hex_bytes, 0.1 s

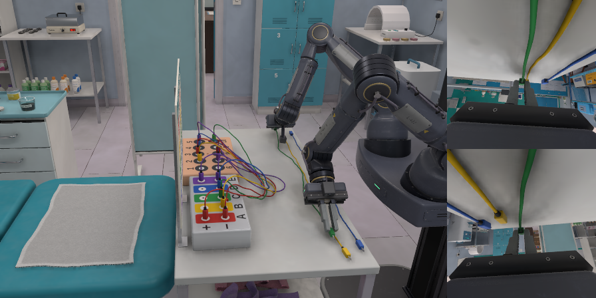R 228 641 1591, -8 58 81, -100 0 -10, 11. L 293 642 880, 5 57 -82, 100 0 7, 11. Base. Camera 672, 0 43 90, 100 -1 0

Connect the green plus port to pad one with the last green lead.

7B08736F180A88284FFFF78079D7417E787F7A9FFF800800800
